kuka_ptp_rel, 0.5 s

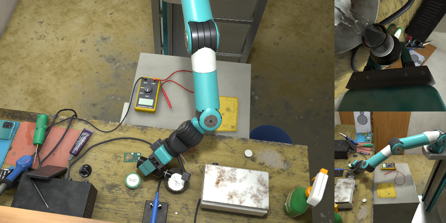R joints -13 88 46 51 12 108, 892 -151 798, 46 -67 -58, 64 -21 74, 44. Torso joints 703. Camera 1203 -37 1814, -46 -7 -89, -12 99 -1

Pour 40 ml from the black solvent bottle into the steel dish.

PTP_REL {A1 -0.67, A2 1.73, A3 -3.28, A4 2.64, A5 0.75, A6 -3.10}
GRIP(40.0)
